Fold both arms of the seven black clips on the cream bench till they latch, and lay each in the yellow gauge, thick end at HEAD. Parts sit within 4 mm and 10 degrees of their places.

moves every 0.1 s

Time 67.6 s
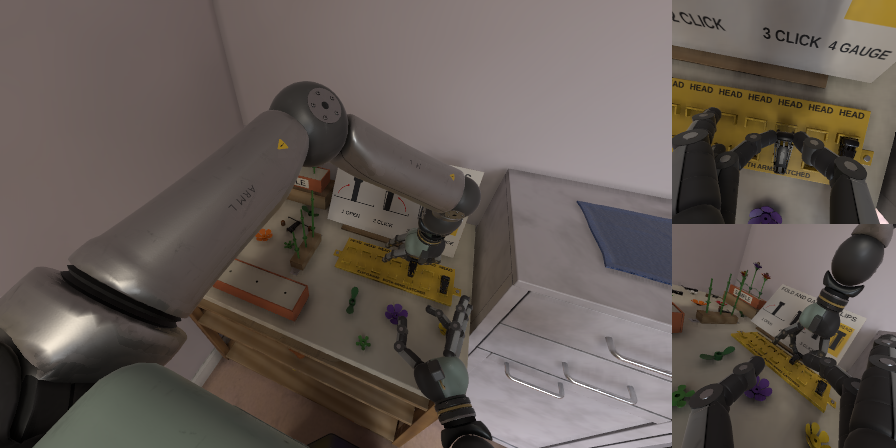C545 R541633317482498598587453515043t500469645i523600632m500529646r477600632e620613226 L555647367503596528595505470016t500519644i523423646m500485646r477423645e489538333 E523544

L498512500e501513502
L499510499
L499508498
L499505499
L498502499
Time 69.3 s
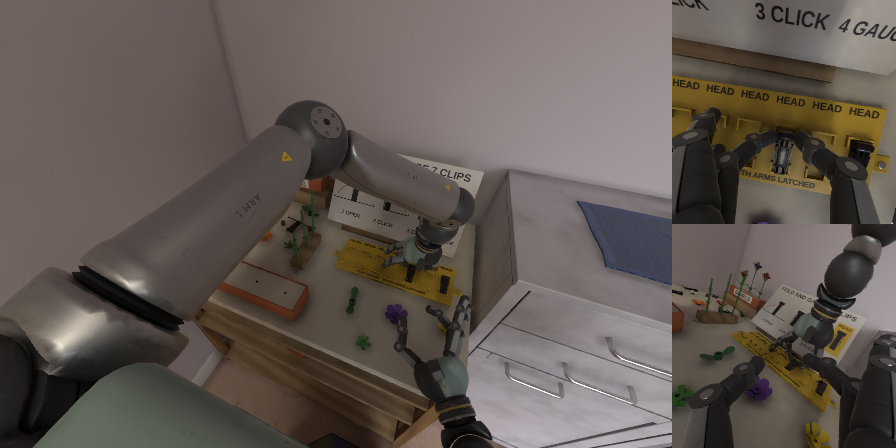C545 R541633317482498598587453515043t500469645i523600632m500529646r477600632e620613226 L554652366503596528595506470018t500520644i523423646m500485646r477423645e490543334 E523544

Lt500501500
Lt500501500m500499500
Lt500501500i500498499m500498500r500498499
Lt500503500m500496500
Lm500497500
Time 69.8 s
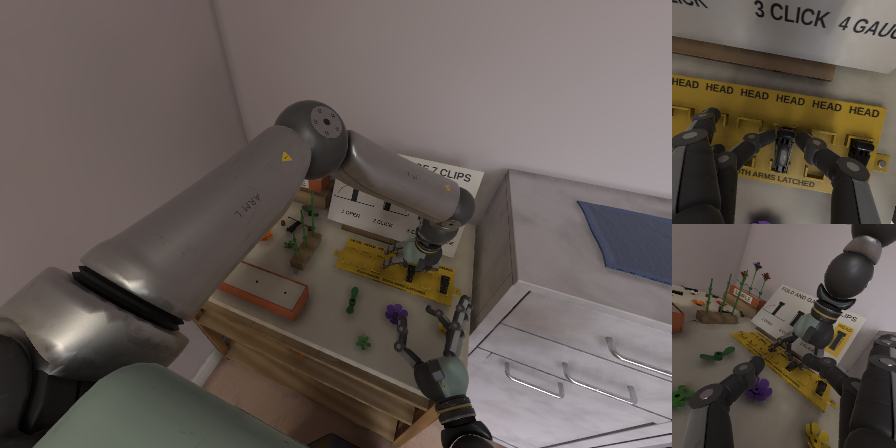C545 R541633317482498598587453514043t500469645i523600632m500529646r477600632e620613226 L554653366503596528595506470022t500522645i523422645m500482647r477422645e490543334 E523544

Lt500502500i500489494m500496500r500490495
L499498500t500501500i500486492r500487493
L499495500t500499500i500485491r500482490
L499490499t500501500i500487491m500497500r500485490
L499479497i500489492r500489492
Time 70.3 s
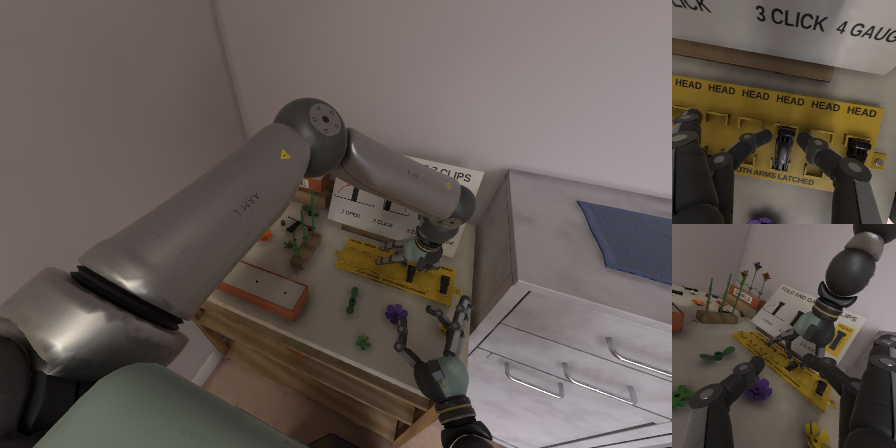C545 R541633317482498598587453515043t500469645i523600632m500529646r477600632e620613226 L554651366503596528595506470028t500524645i523406636m500478647r477403634e490542334 E523544

L497468495t500502500i500492494
L488460485500499498500t500502500i500495496m500498500
L478456475500497496500t500502500m500498500r500497497
L469456473500494494500i500499499
L464458476499492493500
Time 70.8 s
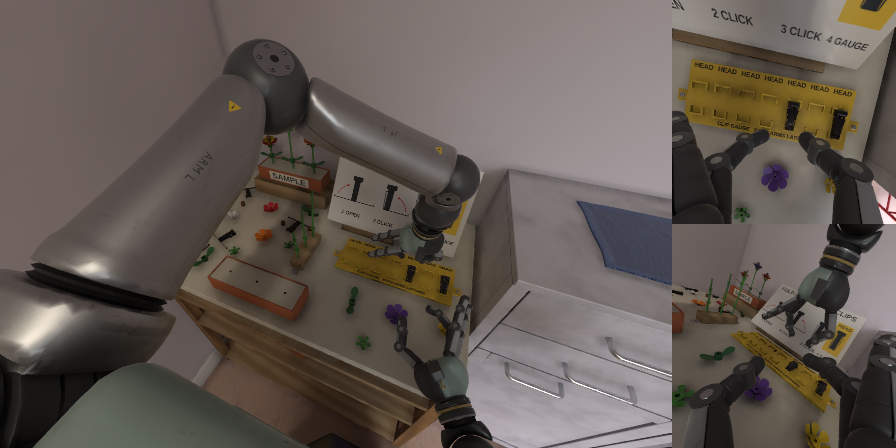C545 R541633317482498598587453515043t500469645i523600632m500529646r477600632e620613226 L546630357507596528597500475033t500526645i523398630m500475647r477399631e475526336 E523544

L458462480499490491500r500497497
L453466485498488489500
L448473492497486489500i500498498e429488502
L444478498496485489500e424494498
L443485502496486490500e424504494
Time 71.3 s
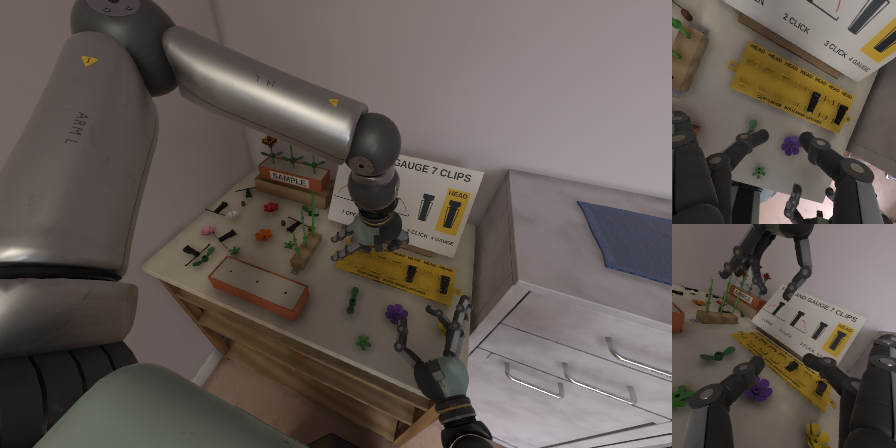C545 R542633317482498598587453515043t500469645i523600632m500529646r477600632e621613226 L522614350519594528598481497034t500527645i523399631m500475647r477400632e440517337 E523544

L442490507495486491500e423512489
L442496510494485492500e426518484
L443499513494485494500e434522481
L444503514494486496500e441523478
L445505516493487497500
